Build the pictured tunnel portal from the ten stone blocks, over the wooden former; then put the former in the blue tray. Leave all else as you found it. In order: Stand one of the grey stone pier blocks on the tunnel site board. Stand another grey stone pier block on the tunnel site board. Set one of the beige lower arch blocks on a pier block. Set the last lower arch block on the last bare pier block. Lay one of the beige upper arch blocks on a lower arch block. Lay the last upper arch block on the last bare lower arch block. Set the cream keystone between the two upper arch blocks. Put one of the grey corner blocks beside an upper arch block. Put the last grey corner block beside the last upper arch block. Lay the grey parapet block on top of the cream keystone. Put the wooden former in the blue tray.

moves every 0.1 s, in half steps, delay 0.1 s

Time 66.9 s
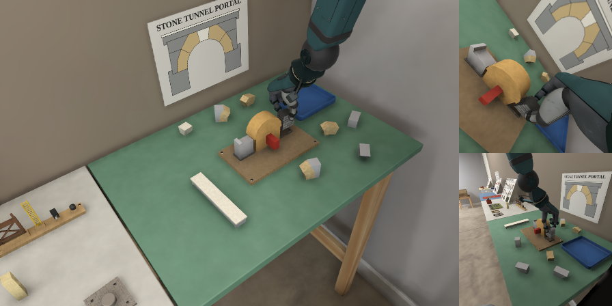C543 R527648440517598503435509575011t515528624i515564625m506544569e556512388

R490506494
R493508495498502500500
R496508499
R498510500
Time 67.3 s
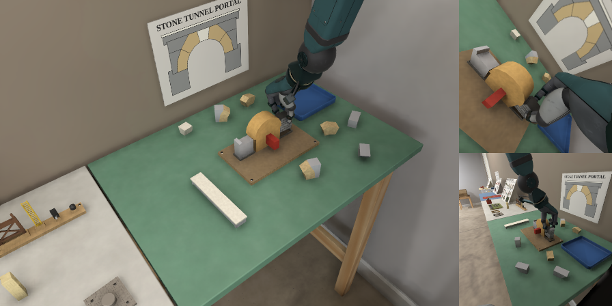C543 R525649439517599501435510576011t515528624i515564625m506544569e555513388

R500510500
R500510498
R500508498
R500508498
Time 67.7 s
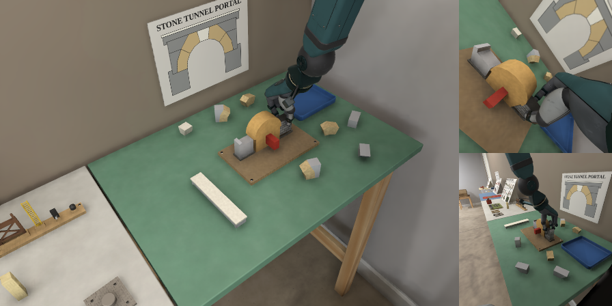C543 R525651439517599501435510576011t515528624i515564625m506544569e555515388

R500508498
R500508498
R500506498
hold
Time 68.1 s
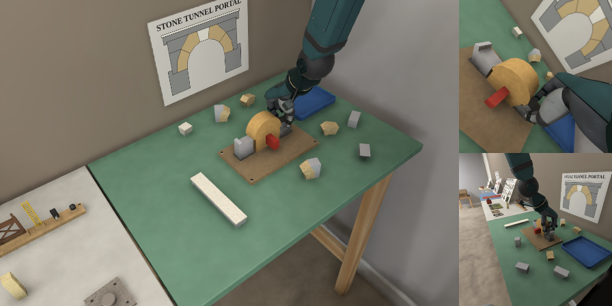C543 R525653438516599501435510576011t514528624i515564625m506544569e555516388

hold
Rt502504500
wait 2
R500492500
R500482500
R505476503
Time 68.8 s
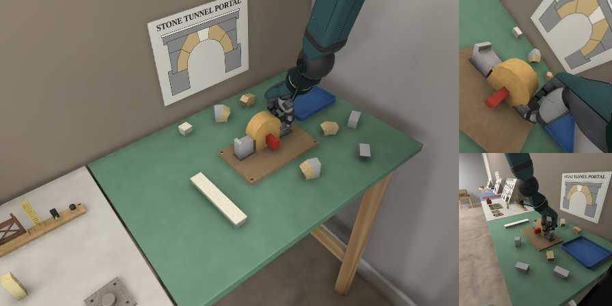C543 R525652439517599501435510576011t515528625i515564625m506544569e555516388

R510478506500502500500
R508486506
hold
hold
